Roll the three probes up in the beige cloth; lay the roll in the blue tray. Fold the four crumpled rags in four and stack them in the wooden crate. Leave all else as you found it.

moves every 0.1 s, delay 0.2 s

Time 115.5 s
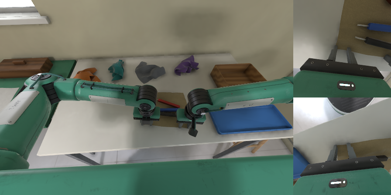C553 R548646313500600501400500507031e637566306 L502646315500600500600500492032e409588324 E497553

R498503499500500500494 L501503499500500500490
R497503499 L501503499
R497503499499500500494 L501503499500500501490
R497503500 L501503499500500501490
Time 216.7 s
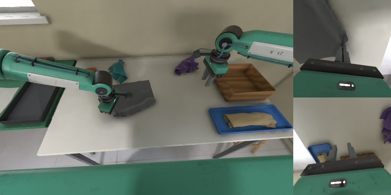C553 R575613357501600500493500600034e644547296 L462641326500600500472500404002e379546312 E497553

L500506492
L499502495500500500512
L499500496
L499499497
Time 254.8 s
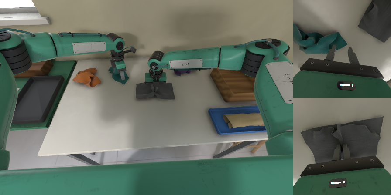C553 R514646371500600500600500503009e595562333 L466636389500600500531500405041e403551326 E497553

hold
R500502499
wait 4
R501494498
R501486498
R500480499500500500495
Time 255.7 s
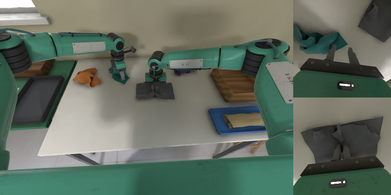C553 R515645370500600500600500503007e595562333 L466635389500600500531500405041e402551326 E497553

R500478499
R500478499
R501477499
R502475500
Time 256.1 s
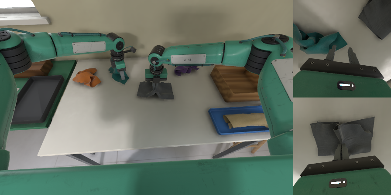C553 R515636370500600500600500503003e596558333 L466635389500600500531500405041e402551325 E497553

R503474500
R503473499
R504472499
R507473499
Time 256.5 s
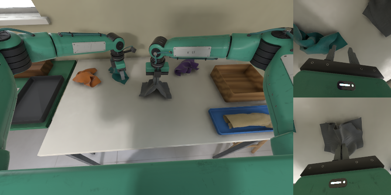C553 R516626370500600500600500503003e598552332 L466635389500600500531500405041e402551325 E497553

R511475500e508486495
R517477500
R523478500
R528479500
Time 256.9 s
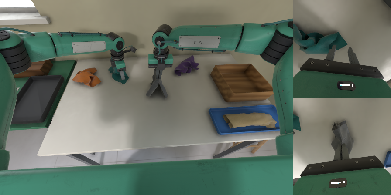C553 R521614371500600500600500503003e602545329 L466634389500600500531500405041e402551325 E497553

R531481499
R532482500
R533482500
R532482500
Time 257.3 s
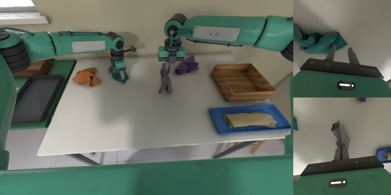C553 R534606371500600500600500503003e612542324 L466634389500600500531500405041e402550325 E497553

R530483500
R519489499
hold
hold
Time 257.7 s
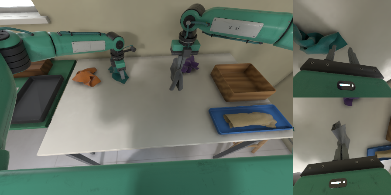C553 R544601371500600500600500503003e621541318 L465634389500600500531500405041e402551325 E497553

hold
hold
hold
hold
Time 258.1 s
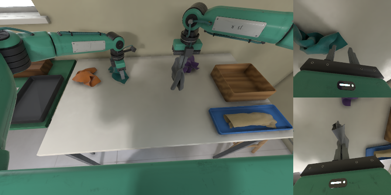C553 R544601371500600500600500503003e621541318 L466634389500600500531500405041e402551325 E497553

hold
hold
hold
hold
